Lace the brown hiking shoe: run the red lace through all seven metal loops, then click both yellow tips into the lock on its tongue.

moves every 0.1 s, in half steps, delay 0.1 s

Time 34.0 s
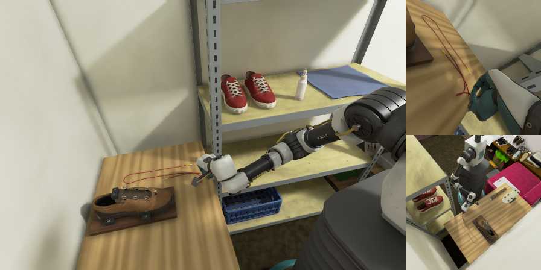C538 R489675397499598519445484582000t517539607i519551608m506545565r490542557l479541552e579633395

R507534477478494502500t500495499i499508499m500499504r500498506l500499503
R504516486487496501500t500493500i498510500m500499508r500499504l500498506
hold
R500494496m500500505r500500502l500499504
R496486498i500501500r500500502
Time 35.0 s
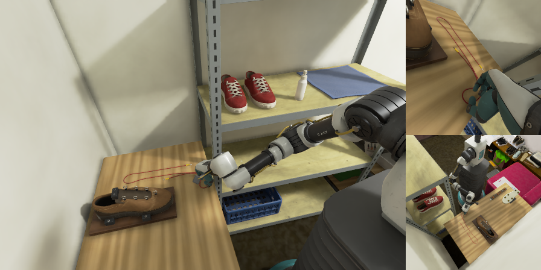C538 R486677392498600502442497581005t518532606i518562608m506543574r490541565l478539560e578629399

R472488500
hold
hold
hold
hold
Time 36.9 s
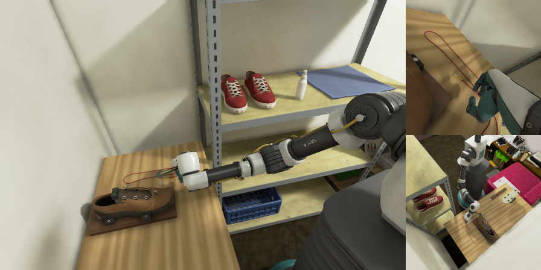C538 R458678400497600505458494591005t518532606i518562608m506543574r490540566l478539560e554635379

R446502515504514502500
R470498508
R490496503
R498494501501502502500
hold
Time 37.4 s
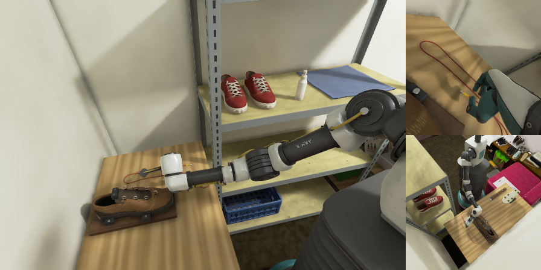C538 R448679403497600507466492594005t518532606i518562608m506543574r490540566l478539560e539629368

R502496499
hold
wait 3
R505494501
hold
hold
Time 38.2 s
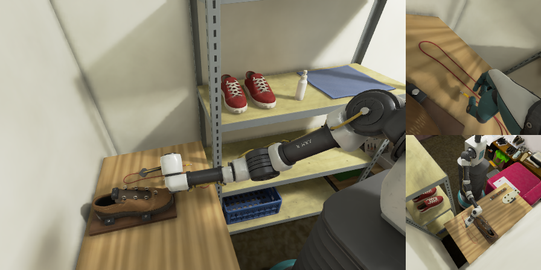C538 R448679403497600508467492594005t518532606i518562608m506543574r490540566l478539560e539629368

hold
R503504501
R503512501
R504520502
R504524502t500505500i500495500
R504522502
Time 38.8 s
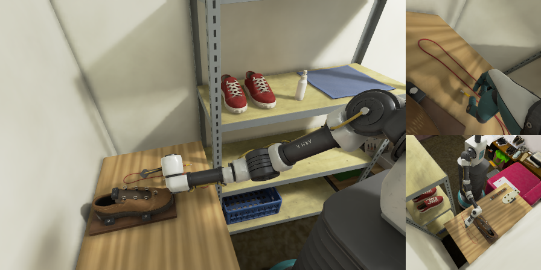C538 R448681404497600507467492594005t518532606i518562608m506543574r490540566l478539560e539630368

R504514500i501495500
R504506500i501495500
Ri501495500
Rt500501500i500495500
R502498499t500502500i499500500
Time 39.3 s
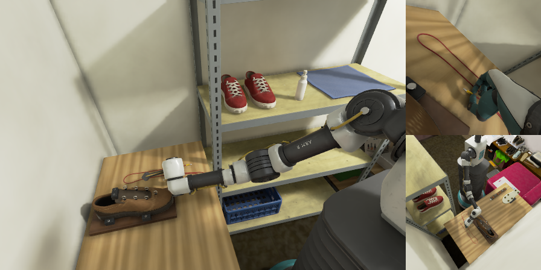C538 R448685404497600508467492594000t518538606i519554608m506543574r490540566l478539560e539630367

Rt500500499i500497499r500500499
Rt500503498i501495497m500500497r500500497l501501498
Ri501495498l501501497
R503494498m500500497r500500497
R503490498m500500497r500500497l501500498
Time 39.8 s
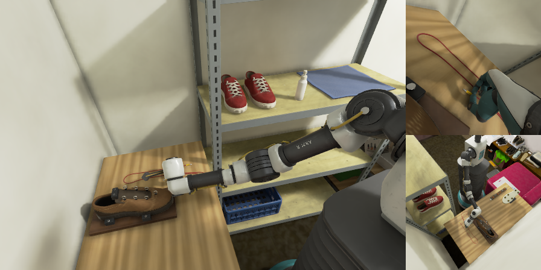C538 R448685404497600508467492594000t518538606i519552608m507543571r490540564l479540557e539630367

R503480498m500500497r500500497l500500498
R502468499t500502499i500498499m500500497l500500498
R503462498r500501498l500501498
R503466498
R503476498
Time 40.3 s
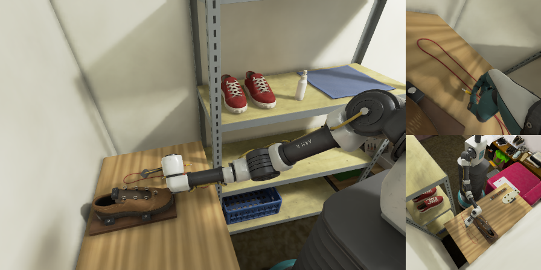C538 R448680404497600508467492594000t517537606i519551607m507543567r490540560l479540554e539630368

hold
hold
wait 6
R502496496
hold
hold
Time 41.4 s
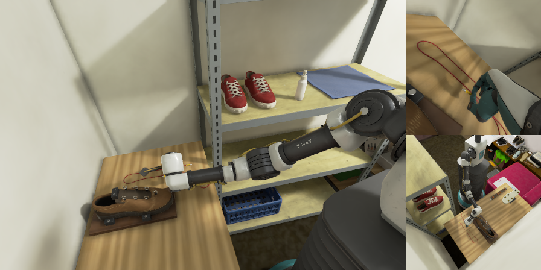C538 R448678404497600508467492594000t517537606i519551607m507543567r490541560l479541554e540630369

hold
R500492496503490501500
R498486489504478502500
R494478482507458505500
R493470476509442507500
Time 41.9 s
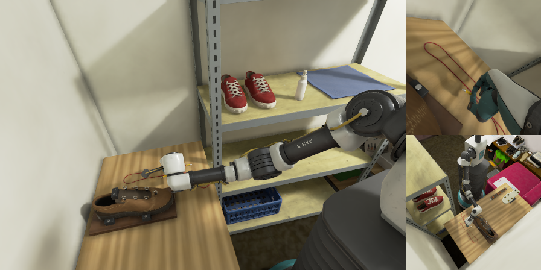C538 R448677402496599509458490590000t517537606i519551607m507543567r490541560l479541554e541630370

R490466471511430507500
R488464468510426508500
R489464465508424509500
R489462465507422512500t500503499i500497499
R487462466507422512500r500501500
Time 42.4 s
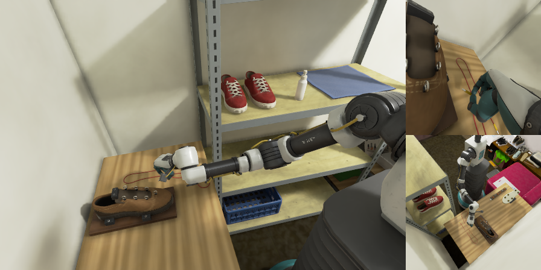C538 R444670395483598511416480550000t517537606i519551607m507543567r490541560l479541554e553632382

R487464466505424513500t501504498i501497498m500501499r500501499
R487464466503426512500i501496498m500501498l500500499
R488466468501428513500r499501498
R488468468498434513500m500500498l500501499
R490474467497440511500
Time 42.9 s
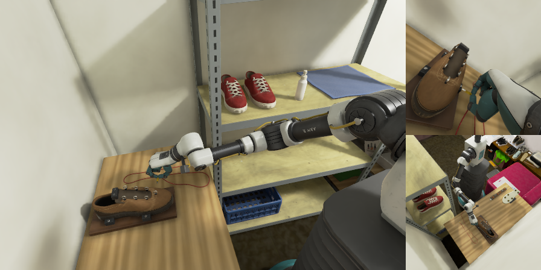C538 R440662387469595499405469490000t518537606i520551608m507544566r490542558l478541553e558624397

R496484465498456508500
R501496467499474505500
R504506472t500504498i500497498
R504506479t500503499i500498499m500500501
R503502489500500500500m500500502r500500501l501499501
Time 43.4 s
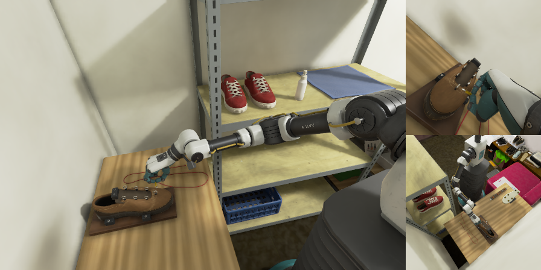C538 R439661379466593490413464466000t517537606i519551608m507544565r490542558l478541553e556619400

Rr500499502
Rm500500502l501499502
hold
hold
R502496496505502504500
R502496496511504510500
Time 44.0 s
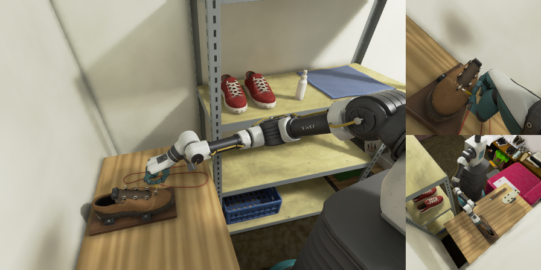C538 R439661378466593490413464466000t517538607i519551608m507544567r490541560l479540555e556620399

R501496495515506517500
R500496493519508521500
R502498487516508519500
R505498481512506512500
R507500480506502506500
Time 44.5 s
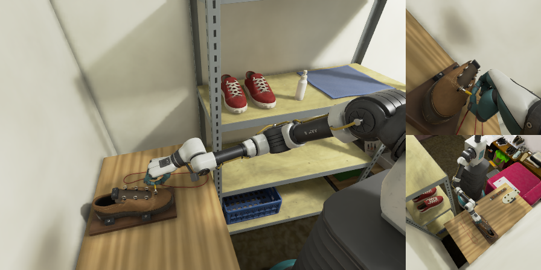C538 R439661377453588503416457466000t517538607i519551608m507544567r490541560l479540555e560626396

R507500477
R507502477
R507500477
R506500483
R505498488
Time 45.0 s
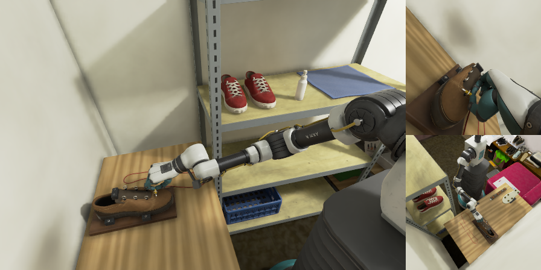C538 R440662372452588505417456466000t517538607i519551608m507544567r490541560l479540555e562630392

hold
hold
hold
Ri500499499m500500502r500500501
Rt500500499i500503499r500500502l500500502
Rt500497500i499507500m499501504r500499505
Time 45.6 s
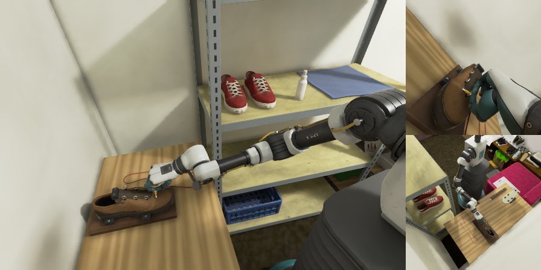C538 R440662371452588505417456466000t517538606i519551608m507544568r490541560l479540555e562631391

Rt500496500i499508500m499501504r500499505
Ri499507501m500500502r500499503l500500502
Rm500500502r500500502
Ri500501500
Rm500500502l500500501
R502494499
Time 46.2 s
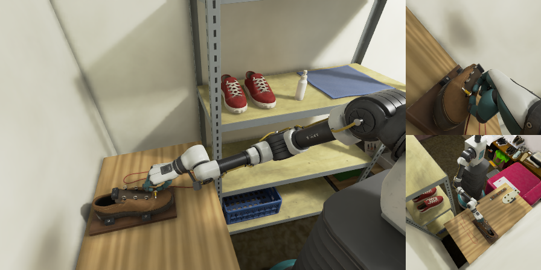C538 R440662371452588505417456466003t517534606i518560608m506545573r490540566l478540558e562631391

R502486499m500499501l500499501
R503482498504504500500m500499501
R504480495513512499500l501499501
R505482493521520497500
R505484488526524496500
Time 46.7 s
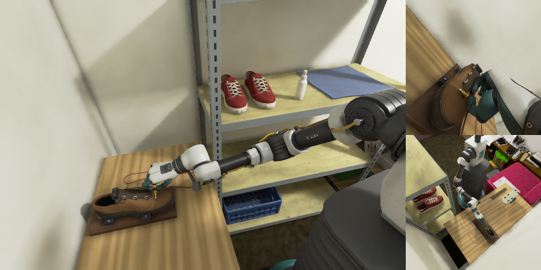C538 R441659371453587512415459467003t517534606i518560608m506543574r490540566l478539559e562631391

R505488488526524496500
R504494491521520497500
R503496494515514498500
hold
hold
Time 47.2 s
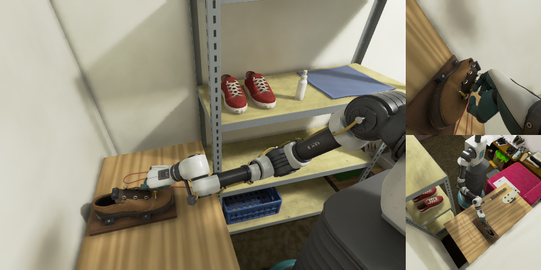C538 R441658370459585534409466475003t517534606i518560608m506543574r490540566l479539560e560638378

hold
R502496499
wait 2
R502492499498500497500
R501488497495502496500
R500494493490506492500
R501506490486510488500
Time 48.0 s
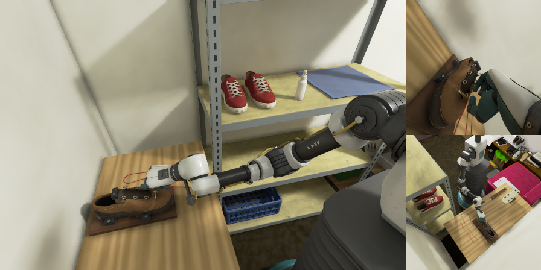C538 R441657370461586533409467476003t517534606i518560608m506543574r490540566l479539560e559638378

R502520487484510484500
R502526487485510486500
R500522493489506490500
R501516497493504492500
R500506500
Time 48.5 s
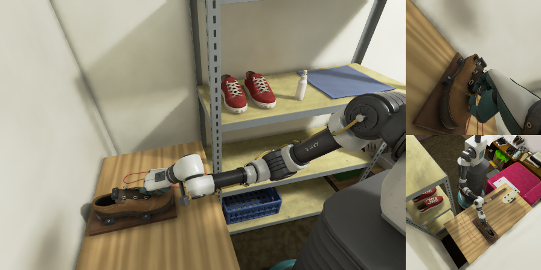C538 R442662368472593525404475487003t517534606i518560608m506543574r490540566l479539560e556638374

hold
hold
hold
Rt500504500i500495500
hold
Rt500504500i500495500
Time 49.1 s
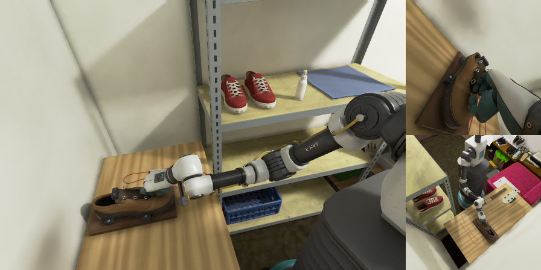C538 R441664368474593524404476487000t517535606i518558608m506543574r490540566l479539560e555638374

Ri501495500
Ri501495500
Rt500497500i500499500
Rt500500498i500498498m500500499r500500499l500500499
Rt500502498i500498497m500500497r500500497l500500497
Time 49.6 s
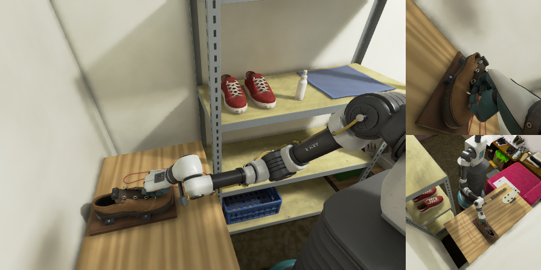C538 R441664368474593524404476487000t518536607i519553608m506543574r490540566l479539560e555638374

R503494498500498500500t501505498i501496498l501500497
R503488498499496503500m500500497r500500497
R507486491499490503500t500502499i500497499m500500497r500500497l501501498
R512488481500482504500t500502499m500500497
R516494472500476504500m500500497r500501498l500501498
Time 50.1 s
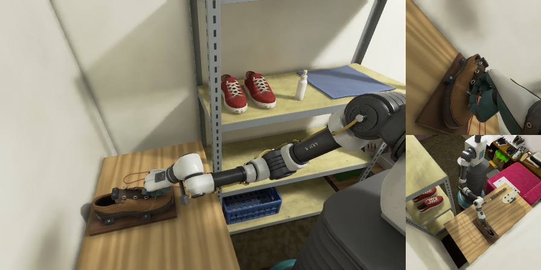C538 R442663367472593523405475483000t518537606i519553608m506543570r490540562l479540556e556637375

R519504470498476504500
R512508477499480503500
R507510489499488503500
R501508497t500501499i500499499
R502504499500498500500t500500501i500499500
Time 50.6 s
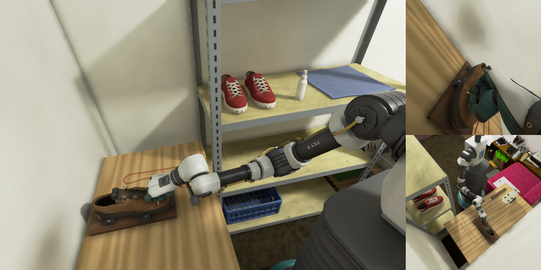C538 R444664362466592518409473469000t518537606i519553608m507543567r490541561l479540554e559638378

Rt500498500i500502500
Rt500495500i499505500
Rt500495500
Rt500499500i499506500m500500502r500500502l500500502
Rm500500505
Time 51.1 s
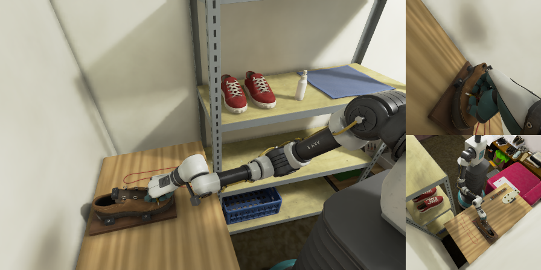C538 R444665362466592518409473468003t518532606i518557608m507543567r490541561l479540554e560638378

Rl500500503
R502492499m500500504r500500502
R500486500r500500502l500500502
R500478504m500500502r500500502
R498472513r500500502
